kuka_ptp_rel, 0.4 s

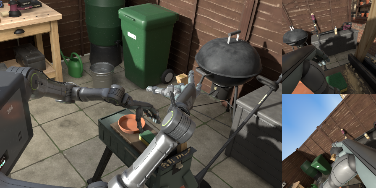R joints 70 -2 77 78 -74 47, 647 196 1382, -58 80 -17, 80 60 10, 92, tips 18 -13 147, 30 154 132, 7 40 112, -21 172 116, -33 123 122. L joints 3 52 122 -157 76 -102, 587 501 950, 38 -24 -90, -70 -71 -11, 90, tips 18 -2 148, 25 -110 149, 5 -109 149, -15 -110 145, -32 -108 129. Torso joints 765. Camera 632 -733 1920, -7 84 -54, 99 11 5

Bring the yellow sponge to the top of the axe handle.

R: PTP_REL {A1 0.03, A2 -0.03, A3 -0.06, A4 -0.02, A5 0.01, A6 -0.02}
R: GRIP(92.7)
L: PTP_REL {A1 -0.75, A2 -1.41, A3 -0.98, A4 -1.15, A5 -1.32, A6 -1.00}
L: GRIP(82.4)
L: SET_thumb({thumb_x -0.1, thumb_y -4.3, thumb_z 0.0})
L: SET_index({index_x 0.1, index_y 3.2, index_z -0.1})
L: SET_middle({middle_x 0.0, middle_y 4.1, middle_z 0.0})
L: SET_ring({ring_x 0.0, ring_y 4.2, ring_z 0.0})
L: SET_little({little_x 0.0, little_y 4.1, little_z 1.7})
